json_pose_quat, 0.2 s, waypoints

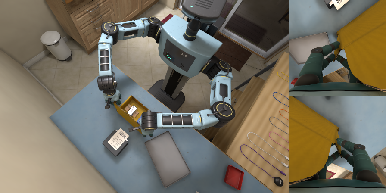R 548 -119 186, 2 3 -100, 56 -83 -1, 0, tips 18 -9 129, 19 3 129, -19 14 130, -19 1 128. L 549 130 186, 2 -3 -100, -57 -82 1, 0, tips 18 12 129, 19 -2 129, -19 -14 130, -19 0 128. Base. Camera 658 185 963, -30 -23 -93, -66 75 3
{"right": {"position": [0.548, -0.119, 0.186], "rotation": [0.010, -0.956, -0.292, -0.015], "gripper": 0.000, "thumb": [0.018, -0.009, 0.129], "index": [0.019, 0.003, 0.129], "middle": [-0.019, 0.014, 0.130], "ring": [-0.019, 0.001, 0.128]}, "left": {"position": [0.549, 0.130, 0.186], "rotation": [0.010, 0.955, -0.297, 0.014], "gripper": 0.000, "thumb": [0.018, 0.012, 0.129], "index": [0.019, -0.002, 0.129], "middle": [-0.019, -0.014, 0.130], "ring": [-0.019, 0.000, 0.128]}, "base": [0.000, 0.000, 0.000]}

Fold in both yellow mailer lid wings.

{"right": {"position": [0.538, -0.107, 0.186], "rotation": [0.005, -0.991, -0.126, -0.034], "thumb": [0.019, 0.016, 0.114], "index": [0.019, -0.031, 0.100], "middle": [-0.019, -0.025, 0.103], "ring": [-0.019, 0.031, 0.101]}, "left": {"position": [0.538, 0.118, 0.186], "rotation": [0.001, 0.991, -0.132, 0.035], "thumb": [0.018, -0.013, 0.114], "index": [0.019, 0.033, 0.098], "middle": [-0.019, 0.023, 0.104], "ring": [-0.019, -0.029, 0.103]}}
